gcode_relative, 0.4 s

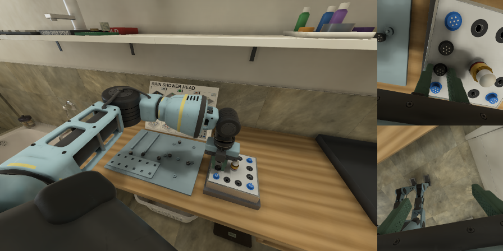R 315 -386 316, 0 0 -100, 0 -100 0, 110. L 502 121 85, 0 0 -100, 22 -97 0, 26. Base. Head 32 36. Camera 163 46 518, 69 43 -59, 53 -85 0

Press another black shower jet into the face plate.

T2 G91 G1 X-8.8 Y35.6 Z27.0
